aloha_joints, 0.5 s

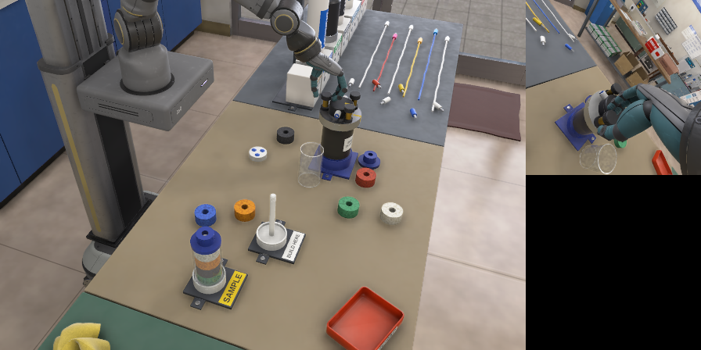R joints 38 25 41 100 -17 26 -2, 563 3 199, -2 0 -100, 98 18 -2, 31, tips 13 17 105, 18 61 105, 4 61 105. Torso joints 522. Base. Camera 777 -1002 830, -26 70 -66, 93 36 1
[0.657, 0.442, 0.712, 1.744, -0.296, 0.454, -0.040, 0.39, 0.013, 0.017, 0.105, 0.018, 0.061, 0.105, 0.004, 0.061, 0.105, 0.522, 0.000, 0.000, 0.000]

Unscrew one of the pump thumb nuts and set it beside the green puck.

[-0.113, 0.474, 0.085, 1.570, -0.782, 0.952, 1.548, 0.40, 0.012, 0.017, 0.105, 0.018, 0.062, 0.106, 0.004, 0.062, 0.105, 0.522, 0.000, 0.000, 0.000]
